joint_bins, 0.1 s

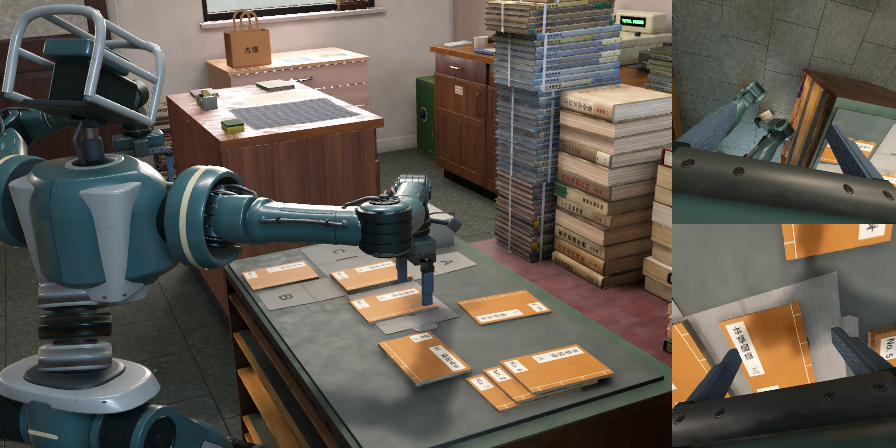R joints 63 96 -69 107 -89 84 61, 338 -498 55, -1 1 -100, -76 -65 0, 110. L joints 108 44 -82 115 111 -102 -63, 369 154 225, 0 0 -100, 67 -74 0, 110. Torso joints 250. Base. Camera -1055 -912 726, 87 36 -34, 37 -93 -5

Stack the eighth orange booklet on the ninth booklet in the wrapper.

127 124 130 108 129 129 114 255 128 128 128 128 128 128 128 255 128 128 128 128
